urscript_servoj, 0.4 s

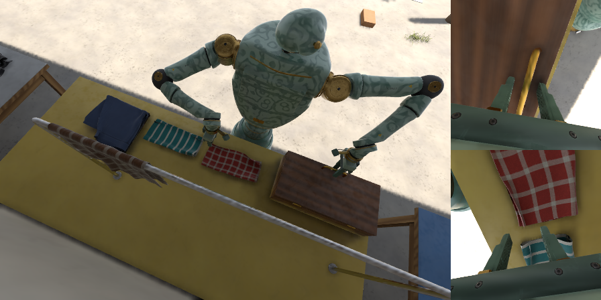R joints 70 52 -90 130 96 -102 22, 330 -189 94, 0 1 -100, 100 -1 0, 50. L joints 51 115 -83 138 77 -49 -40, 253 450 134, 25 0 -97, -97 -1 -25, 39. Torso joints 354. Base. Camera 771 2 1073, -39 -10 -92, -38 92 6
servoj([1.2197, 0.9002, -1.5638, 2.2770, 1.6791, -1.7842, 0.3885]) # right
rq_move(140) # right
servoj([0.8969, 2.0067, -1.4476, 2.4102, 1.3460, -0.8501, -0.6999]) # left
rq_move(164) # left
set_torso([0.354])
set_base([0.000, 0.000, 0.0000])

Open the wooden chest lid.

servoj([0.8971, 2.0055, -1.4446, 2.4163, 1.3354, -0.8625, -0.6824]) # left
rq_move(185) # left
